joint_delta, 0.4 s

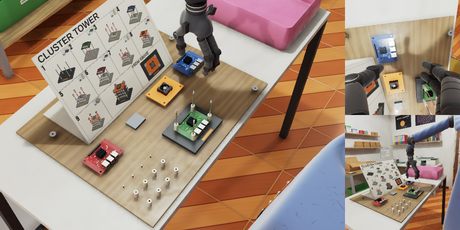R joints 124 32 -126 110 -64 26 -24, 709 -170 103, -8 3 -100, -99 -15 8, 96, tips 0 -60 177, 15 59 178, -15 58 178. Torso joints 554. Camera -79 463 1088, 51 -35 -78, -57 -82 0

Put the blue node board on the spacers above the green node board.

R462496496443488448352501t500499500i500500500m500500500
